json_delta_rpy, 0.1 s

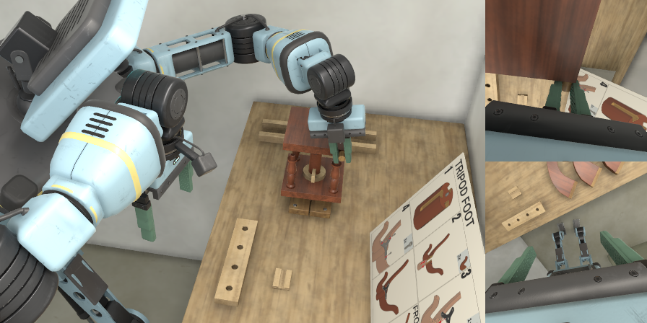R 363 -39 359, 0 0 -100, 0 -100 0, 110. L 542 375 210, 18 11 -98, 96 21 20, 15. Base. Camera 745 -603 1018, -31 70 -64, 91 40 0

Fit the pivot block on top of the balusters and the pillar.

{"left": {"position": {"x": 0.1, "y": -0.1, "z": -3.3}, "rotation": {"roll": -0.1, "pitch": -0.2, "yaw": 0.3}, "grip": 0.00}}
